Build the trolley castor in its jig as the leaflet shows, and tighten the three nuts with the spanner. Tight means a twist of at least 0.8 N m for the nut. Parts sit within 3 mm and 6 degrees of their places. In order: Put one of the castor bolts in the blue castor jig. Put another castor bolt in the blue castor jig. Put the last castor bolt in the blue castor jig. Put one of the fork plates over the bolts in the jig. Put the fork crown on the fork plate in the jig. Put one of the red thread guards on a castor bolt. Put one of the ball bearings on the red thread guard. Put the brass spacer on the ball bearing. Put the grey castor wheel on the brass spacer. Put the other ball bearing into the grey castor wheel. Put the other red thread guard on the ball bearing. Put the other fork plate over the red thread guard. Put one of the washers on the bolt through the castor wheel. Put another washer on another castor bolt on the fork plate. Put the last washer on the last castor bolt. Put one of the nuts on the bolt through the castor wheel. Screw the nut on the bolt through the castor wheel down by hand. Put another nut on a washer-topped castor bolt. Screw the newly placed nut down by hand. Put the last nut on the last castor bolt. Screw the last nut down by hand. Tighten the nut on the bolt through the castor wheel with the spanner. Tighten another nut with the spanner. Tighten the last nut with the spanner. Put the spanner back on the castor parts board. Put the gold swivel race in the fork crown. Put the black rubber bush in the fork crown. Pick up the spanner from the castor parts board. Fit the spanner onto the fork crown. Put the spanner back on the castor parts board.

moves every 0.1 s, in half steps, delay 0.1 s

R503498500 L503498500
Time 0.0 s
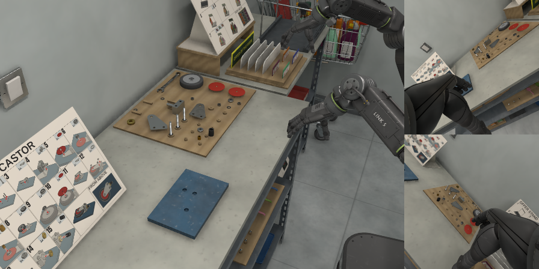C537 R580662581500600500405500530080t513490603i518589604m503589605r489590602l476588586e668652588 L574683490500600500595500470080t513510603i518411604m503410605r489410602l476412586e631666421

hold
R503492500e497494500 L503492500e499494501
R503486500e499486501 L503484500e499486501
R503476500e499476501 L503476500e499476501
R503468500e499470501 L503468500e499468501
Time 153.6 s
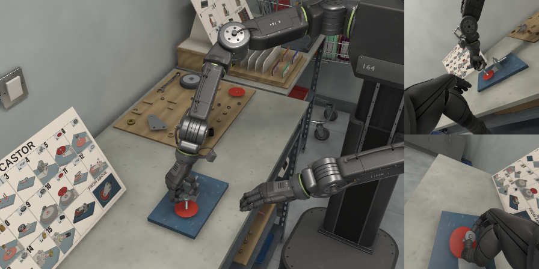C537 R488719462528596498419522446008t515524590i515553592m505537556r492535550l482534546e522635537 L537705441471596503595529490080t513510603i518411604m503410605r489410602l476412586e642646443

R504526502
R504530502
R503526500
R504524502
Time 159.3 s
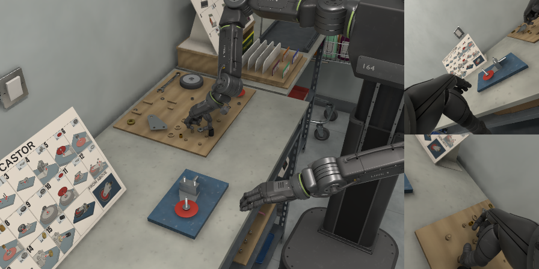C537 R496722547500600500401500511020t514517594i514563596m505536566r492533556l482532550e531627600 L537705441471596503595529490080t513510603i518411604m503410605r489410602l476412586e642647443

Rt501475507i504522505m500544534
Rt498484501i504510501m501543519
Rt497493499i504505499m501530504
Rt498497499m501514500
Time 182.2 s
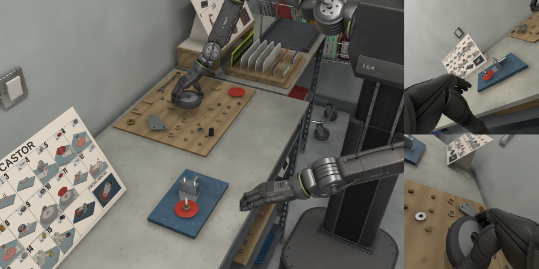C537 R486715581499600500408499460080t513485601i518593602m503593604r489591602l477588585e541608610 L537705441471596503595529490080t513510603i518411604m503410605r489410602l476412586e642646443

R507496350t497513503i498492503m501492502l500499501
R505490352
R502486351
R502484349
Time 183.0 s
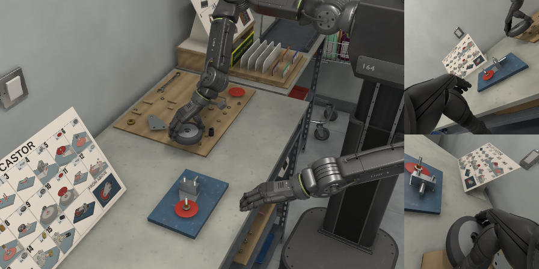C537 R487713527500600501408500460080t512485601i518593602m503593604r489591602l477587586e527623593 L537705441471596503595529490080t513510603i518411604m503410605r489410602l476412586e642646443

R501488347e498652416
R503486343499500501500
R504484342
R506482343t497510502i498490503m501490501
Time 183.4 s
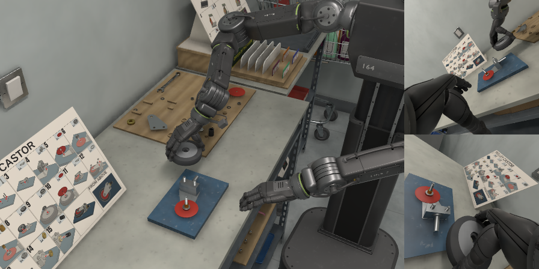C537 R487712500501600501408501460080t513487602i518594602m504594604r489591601l477587586e527649581 L537705441471596503595529490080t513510603i518411604m503410605r489410602l476412586e642646443

R507482350
R504486363
R503492383
R500506412m500492501
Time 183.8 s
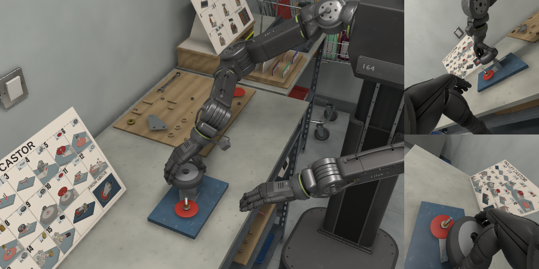C537 R488710474501600501408502460080t513486601i518593602m504593604r490591602l477587586e529662557 L537705441471596503595529490080t513510603i518411604m503410605r489410602l476412586e642646443

R501514441
R500514470
hold
R499498499
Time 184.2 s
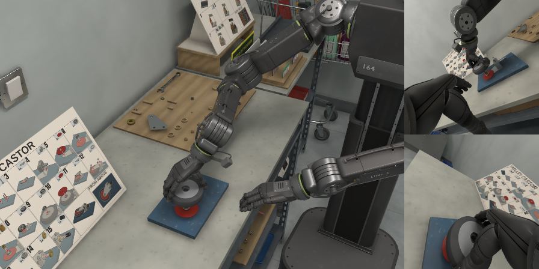C537 R488713461501600501409501460080t512486601i518592602m503593604r489591602l477587586e532664544 L537705441471596503595529490080t513510603i518411604m503410605r489410602l476412586e642646443

hold
hold
hold
hold
hold
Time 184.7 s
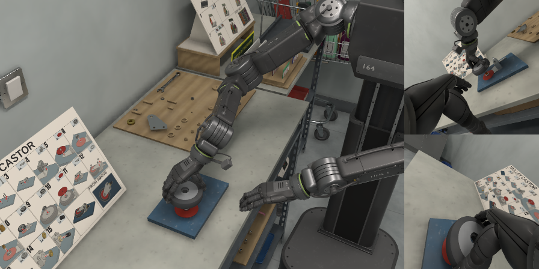C537 R488713461500600500408500460080t512486601i518592602m503593604r489591602l477587586e532664543 L537705441471596503595529490080t513510603i518411604m503410605r489410602l476412586e642646443

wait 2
R506494500496500498500
R508492501493500495500
R508492501493500495500
hold
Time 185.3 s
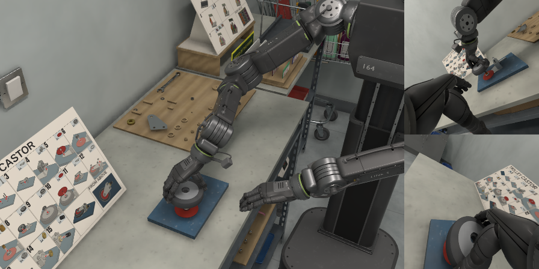C537 R488713461501600497408500460080t512486601i518592602m503593604r489591602l477587586e532665544 L537705441471596503595529490080t513510603i518411604m503410605r489410602l476412586e642646443

hold
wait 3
Rt498510502i498492502r502494502
hold
hold
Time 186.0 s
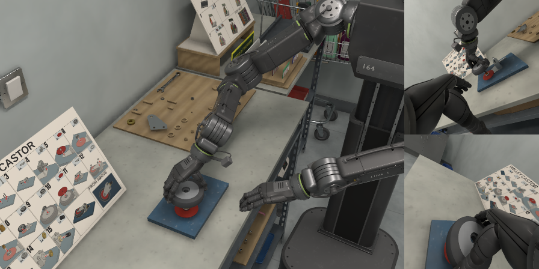C537 R489712461502600496408501460080t513486601i518592602m503593604r490591602l477587586e532665545 L537705441471596503595529490080t513510603i518411604m503410605r489410602l476412586e642646443

Rr502492502
R503500503
R501502501
R501504501
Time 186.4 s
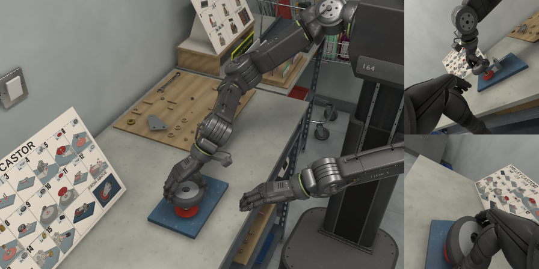C537 R489713461502600496408501460080t513486601i517592602m503593604r490590602l477587586e532665545 L537705441471596503595529490080t513510603i518411604m503410605r489410602l476412586e642646443

R503504500
R504504502
R504508502
R503510500
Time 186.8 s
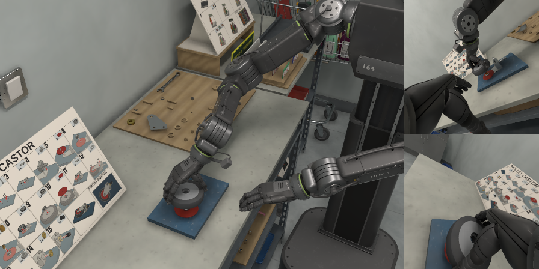C537 R488714461502600497408501460080t513486601i517592602m503593604r490590602l477587586e532665545 L537705441471596503595529490080t513510603i518411604m503410605r489410602l476412586e642646443

R503516500
R504520502
R504526502
R504528502
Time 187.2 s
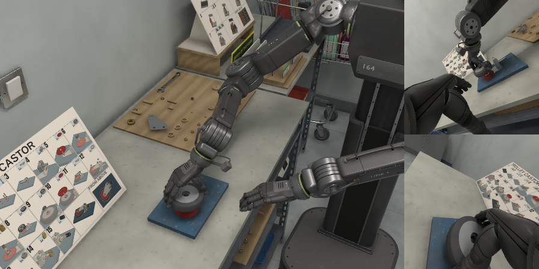C537 R489717461502600497408501460080t513486601i517592602m503593604r490590602l477587586e533666544 L537705441471596503595529490080t513510603i518411604m503410605r489410602l476412586e642646443

R504528502e504504489
R504524502
R504518502
R503512500
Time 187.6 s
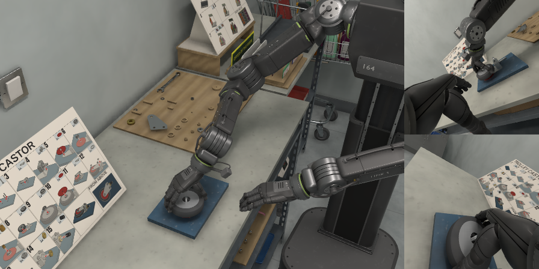C537 R489723461502600497408501460080t513486601i517592602m503593604r490590602l477587586e534667543 L537705441471596503595529490080t513510603i518411604m503410605r489410602l476412586e642646443

hold
Rt496510502i500492503m501491502
hold
R504496502
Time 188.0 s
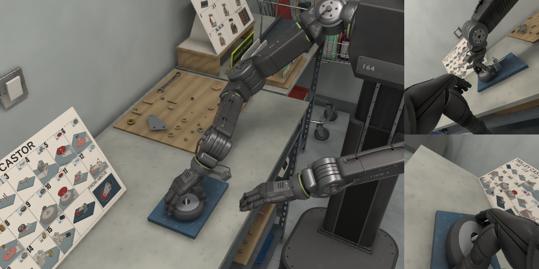C537 R489725461502600496408501460080t513486601i517592602m504593604r490590602l477587586e534668543 L537705441471596503595529490080t513510603i518411604m503410605r489410602l476412586e642646443

hold
Rt498508502i499494502m500493501r501494502
Rt499503501i500498501m500498501r500498501
Rt500499500i500501500m500501500r500501500l500501500
Rt500499499i500501499m500501499r500501499l500502499
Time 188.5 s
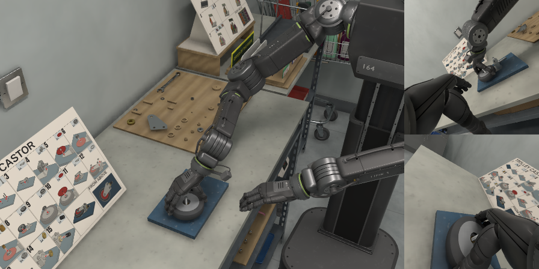C537 R489725461502600496408501460080t513485601i518593602m504593604r490591602l477587586e534668543 L537705441471596503595529490080t513510603i518411604m503410605r489410602l476412586e642646443

Rt500498499i500501499m500502499r500502499l500503498
Rt500498498i500502498m500502498r500502498
Rt500495497i500506496m500506495r500507495l500507495
Rt501494496i499507496m500508494r500508495l500507494
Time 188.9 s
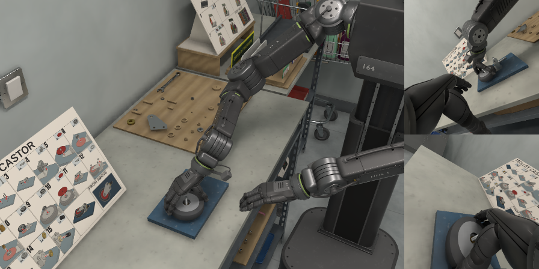C537 R489724461502600496408501460080t513482600i518595601m504596603r489593601l477589585e534668543 L537705441471596503595529490080t513510603i518411604m503410605r489410602l476412586e642646443

Rt499495497r500508495
Rt499498498m500503498l500504497
Ri500501499
Rr500501499
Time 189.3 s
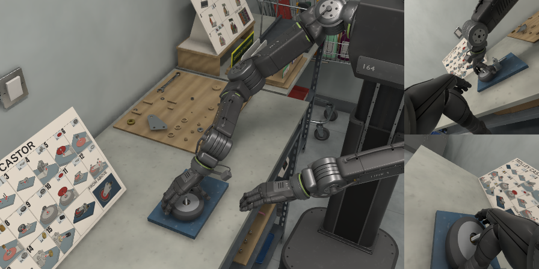C537 R489724461502600496408501460080t513476596i518602597m504603597r489602595l477595581e534668543 L537705441471596503595529490080t513510603i518411604m503410605r489410602l476412586e642646443

Rl499503497
Rl499503497
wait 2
R503484500
R503466500
R504442507500498500500
